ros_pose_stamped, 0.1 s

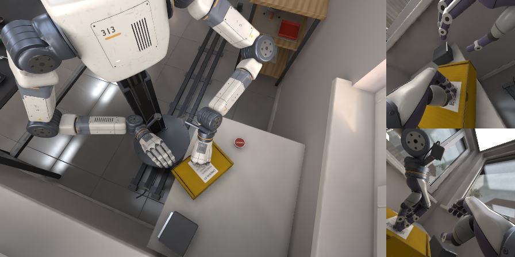R 395 -75 173, 90 9 -42, 41 11 90, 55, tips 15 12 125, 21 82 125, 4 82 126, -12 83 122, -27 85 109. L 437 27 92, 2 -3 -100, -65 76 -4, 0, tips 14 -43 124, 22 -52 126, 4 -49 125, -13 -50 122, -28 -53 109. Base. Camera 609 -113 923, -33 23 -91, 57 82 0
right_pose: {position: {x: 0.3952, y: -0.0752, z: 0.1728}, orientation: {x: 0.546, y: 0.644, z: 0.385, w: 0.373}}
right_gripper: {position: 0.0549}
right_thumb: {thumb_x: 0.0149, thumb_y: 0.0120, thumb_z: 0.1246}
right_index: {index_x: 0.0210, index_y: 0.0819, index_z: 0.1255}
right_middle: {middle_x: 0.0035, middle_y: 0.0818, middle_z: 0.1258}
right_ring: {ring_x: -0.0122, ring_y: 0.0826, ring_z: 0.1220}
right_little: {little_x: -0.0274, little_y: 0.0846, little_z: 0.1093}
left_pose: {position: {x: 0.4370, y: 0.0265, z: 0.0923}, orientation: {x: -0.344, y: 0.939, z: -0.018, w: 0.006}}
left_gripper: {position: 0.0000}
left_thumb: {thumb_x: 0.0145, thumb_y: -0.0432, thumb_z: 0.1238}
left_index: {index_x: 0.0216, index_y: -0.0518, index_z: 0.1257}
left_middle: {middle_x: 0.0036, middle_y: -0.0494, middle_z: 0.1249}
left_ring: {ring_x: -0.0129, ring_y: -0.0505, ring_z: 0.1217}
left_little: {little_x: -0.0279, little_y: -0.0530, little_z: 0.1093}
base: {forward: 0.0000, left: 0.0000, turn_left: 0.000}

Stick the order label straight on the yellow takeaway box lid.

right_pose: {position: {x: 0.3959, y: -0.0753, z: 0.1726}, orientation: {x: 0.546, y: 0.644, z: 0.385, w: 0.373}}
right_gripper: {position: 0.0547}
right_thumb: {thumb_x: 0.0150, thumb_y: 0.0121, thumb_z: 0.1246}
right_index: {index_x: 0.0210, index_y: 0.0820, index_z: 0.1254}
right_middle: {middle_x: 0.0036, middle_y: 0.0813, middle_z: 0.1257}
right_ring: {ring_x: -0.0122, ring_y: 0.0828, ring_z: 0.1220}
right_little: {little_x: -0.0273, little_y: 0.0847, little_z: 0.1093}
left_pose: {position: {x: 0.4372, y: 0.0308, z: 0.1044}, orientation: {x: -0.344, y: 0.939, z: -0.016, w: 0.005}}
left_gripper: {position: 0.0162}
left_thumb: {thumb_x: 0.0155, thumb_y: -0.0260, thumb_z: 0.1253}
left_index: {index_x: 0.0215, index_y: -0.0678, index_z: 0.1267}
left_middle: {middle_x: 0.0036, middle_y: -0.0696, middle_z: 0.1269}
left_ring: {ring_x: -0.0134, ring_y: -0.0682, ring_z: 0.1227}
left_little: {little_x: -0.0293, little_y: -0.0717, little_z: 0.1108}
base: {forward: -0.0001, left: 0.0001, turn_left: 0.000}
